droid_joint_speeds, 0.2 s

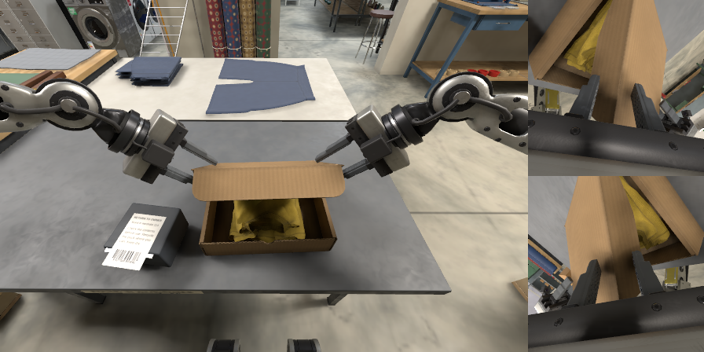R joints 65 62 -65 115 -76 63 78, 413 -133 180, 9 65 -75, -49 -63 -60, 42. L joints 113 60 -123 120 -63 37 78, 403 121 180, 14 -64 -75, 54 -59 60, 43. Torso joints 408. Base. Head 0 48. Camera 118 0 480, 67 0 -74, 0 -100 0

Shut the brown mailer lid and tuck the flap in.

[-0.26, 0.16, 0.02, 0.11, 0.07, -0.26, -0.44, 0.64, -0.23, 0.17, -0.01, 0.13, -0.09, -0.26, -0.35, 0.62, 0.000, 0.000, 0.000, 0.00, 0.00, 0.00]
